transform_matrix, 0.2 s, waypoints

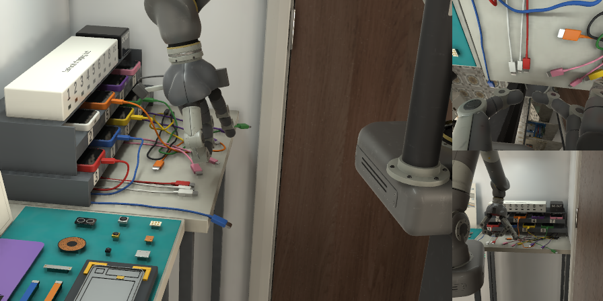R 205 430 907, -19 -19 -96, 95 -30 -12, 15, tips 0 -20 158, 30 123 158, 0 18 161, -30 125 157. Base. Camera -944 607 1415, 90 -17 -39, -17 -99 4
matrix: 0.262 0.947 -0.187 0.205 0.935 -0.297 -0.194 0.430 -0.239 -0.124 -0.963 0.907; gripper: 0.015; thumb: 0.000 -0.020 0.158; index: 0.030 0.123 0.158; middle: 0.000 0.018 0.161; ring: -0.030 0.125 0.157
base: 0.000 0.000 0.000

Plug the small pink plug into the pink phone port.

matrix: 0.262 0.947 -0.186 0.226 0.935 -0.297 -0.196 0.423 -0.240 -0.122 -0.963 0.909; index: 0.030 0.126 0.156; middle: 0.000 0.017 0.161; ring: -0.030 0.124 0.157
